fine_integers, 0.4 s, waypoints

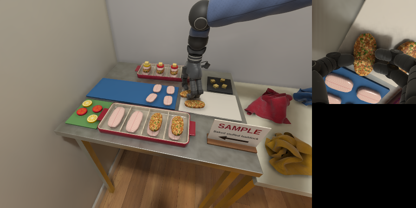R 726 -199 23, -1 0 -100, -97 -22 1, 37, tips 0 -30 158, 15 29 160, -15 29 160. Base. Head -2 41. Camera 140 -8 475, 75 -3 -66, -4 -100 0
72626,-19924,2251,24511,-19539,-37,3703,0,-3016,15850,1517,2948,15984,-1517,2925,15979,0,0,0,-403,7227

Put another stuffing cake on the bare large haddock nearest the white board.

71933,-18902,4899,24432,-19651,-60,2159,0,-2828,15753,1517,2695,15909,-1517,2815,15927,2,13,1,-401,7227
